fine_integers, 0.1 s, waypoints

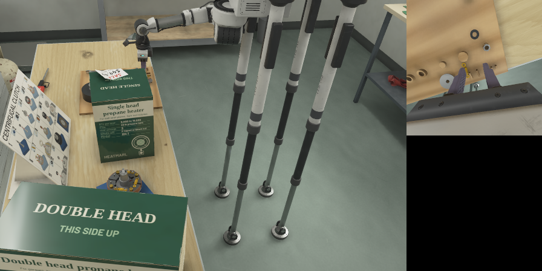R 580 -336 44, -1 0 -100, -6 -100 0, 40. Base. Camera 556 1378 1035, -14 -76 -64, -99 13 6
57953,-33618,4379,31377,-978,-80,3983,0,0,0

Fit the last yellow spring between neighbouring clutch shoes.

58145,-32130,6379,31372,-976,-95,1783,6,-11,1
